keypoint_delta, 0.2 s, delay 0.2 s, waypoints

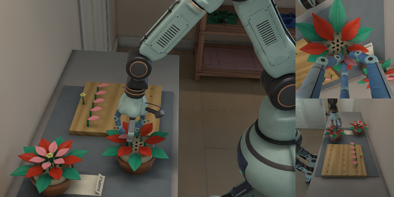R -40 829 955, -11 99 -6, -84 -13 -52, 20, tips 0 -10 145, 19 10 147, -20 11 147. Base. Camera 976, 1 59 81, 100 -2 0

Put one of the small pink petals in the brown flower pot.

R500505500495499496503500501t500498501i499499499m502500499 B500500500
